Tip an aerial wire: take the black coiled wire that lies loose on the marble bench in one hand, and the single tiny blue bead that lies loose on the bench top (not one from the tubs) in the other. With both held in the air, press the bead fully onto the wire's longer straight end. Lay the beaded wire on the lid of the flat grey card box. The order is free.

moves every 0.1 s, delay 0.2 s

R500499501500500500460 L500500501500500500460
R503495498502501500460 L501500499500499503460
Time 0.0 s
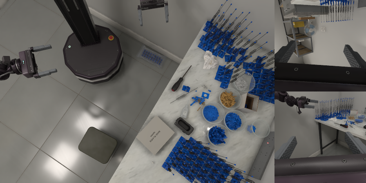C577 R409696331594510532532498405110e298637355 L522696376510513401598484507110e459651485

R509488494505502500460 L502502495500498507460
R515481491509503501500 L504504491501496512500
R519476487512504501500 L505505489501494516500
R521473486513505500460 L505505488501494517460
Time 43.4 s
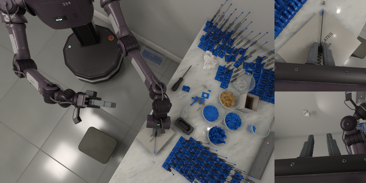C577 R480684277595475483527596509028e357729332 L528748248497582443400501507010e490717360

hold
hold
hold
hold
hold
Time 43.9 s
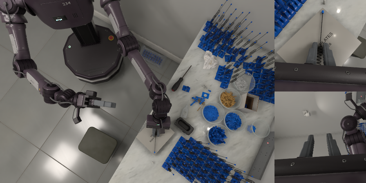C577 R480684277595475483527596509028e357729332 L528748248496582443400500507024e490718360

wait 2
L499494503
L499487505
L499475508
L499465512
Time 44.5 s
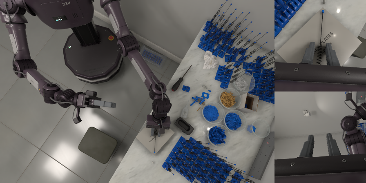C577 R480684277595475483527596509028e357729332 L528747249496582443400500507024e490718360

L499457514
L499455514
L500460512
L499469509
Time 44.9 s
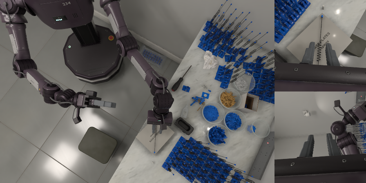C577 R480684277595475483527596509028e357729332 L528731253497582443400501507024e488716358

L499483506
hold
hold
hold
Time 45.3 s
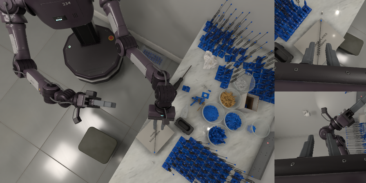C577 R479684277595475483527596509028e357729332 L528721256497582443400501507024e488714357

hold
hold
hold
hold
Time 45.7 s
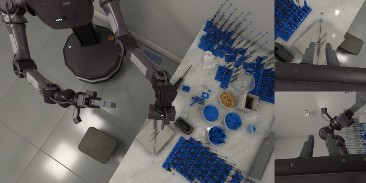C577 R480684277595475483527596509028e357729332 L528721256496582443400500507024e488714357

hold
hold
hold
hold
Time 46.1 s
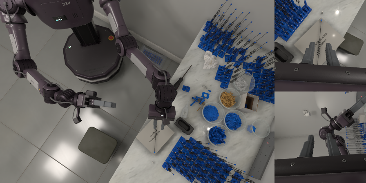C577 R480684277595475483527596509028e357729332 L528721256496582443400500507024e488714357

done
